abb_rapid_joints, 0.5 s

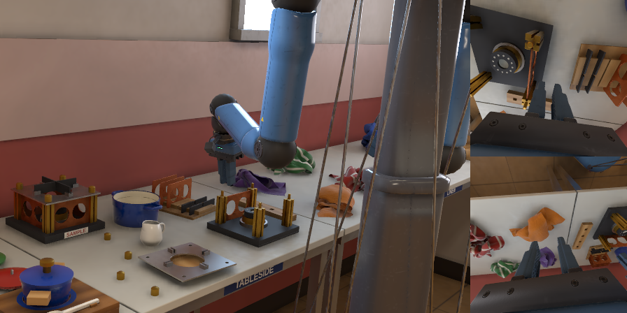R joints 12 -9 130 21 -104 -46, 416 -212 229, 32 28 -91, -67 74 0, 34. L joints 10 -2 107 10 -101 -62, 440 241 131, 10 -15 -98, 81 59 0, 16. Torso joints 781. Base. Camera -1261 707 613, 94 -27 -23, -26 -96 7
T_ROB_R: MoveAbsJ [12.3,-8.9,129.6,20.6,-104.4,-46.2], vmax, fine, tool0;
T_ROB_R: g_MoveTo 33.7;
T_ROB_L: MoveAbsJ [9.8,-1.6,107.0,9.5,-100.8,-61.7], vmax, fine, tool0;
T_ROB_L: g_MoveTo 15.7;
Set_torso [781.3];
Set_base [0.0,0.0,0.0];

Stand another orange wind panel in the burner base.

T_ROB_L: MoveAbsJ [16.9,15.4,84.5,9.5,-95.7,-65.3], vmax, fine, tool0;
T_ROB_L: g_MoveTo 18.8;
